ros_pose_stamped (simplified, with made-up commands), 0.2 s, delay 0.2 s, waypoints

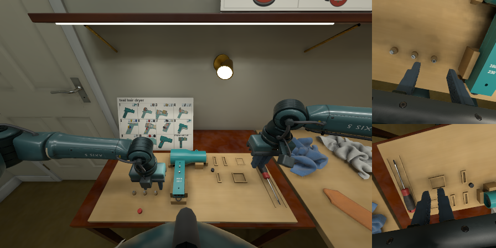R 372 -250 913, 1 0 -100, 0 100 0, 14. L 346 127 806, 0 0 -100, 0 -100 0, 48. Base. Head 0 38. Camera 116 0 1290, 79 0 -61, 0 -100 0
right_pose: {position: {x: 0.3719, y: -0.2501, z: 0.9132}, orientation: {x: 0.002, y: 1.000, z: 0.002, w: 0.003}}
right_gripper: {position: 0.0138}
left_pose: {position: {x: 0.3465, y: 0.1269, z: 0.8058}, orientation: {x: -1.000, y: 0.002, z: 0.002, w: 0.000}}
left_gripper: {position: 0.0483}
base: {forward: 0.0000, left: 0.0000, turn_left: 0.000}
head: {pan: 0.001, tilt: 0.662}

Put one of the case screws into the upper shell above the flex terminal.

right_pose: {position: {x: 0.3714, y: -0.2494, z: 0.9141}, orientation: {x: 0.001, y: 1.000, z: -0.001, w: -0.001}}
left_pose: {position: {x: 0.3465, y: 0.1269, z: 0.7858}, orientation: {x: -1.000, y: 0.003, z: -0.001, w: -0.005}}
base: {forward: 0.0000, left: 0.0001, turn_left: 0.000}
